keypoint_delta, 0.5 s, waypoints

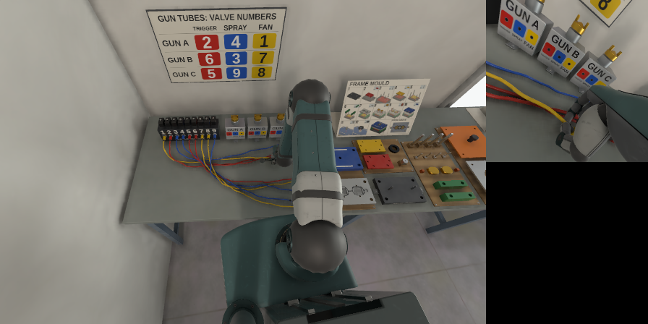R 158 934 575, -8 100 2, 17 -1 99, 0, tips 18 37 106, 19 53 108, 6 45 63. Base. Head -10 59. Camera 948, 0 86 51, 100 0 0

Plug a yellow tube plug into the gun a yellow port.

R505518489490500501492500500t500504498i501495497m500499500 B500500500
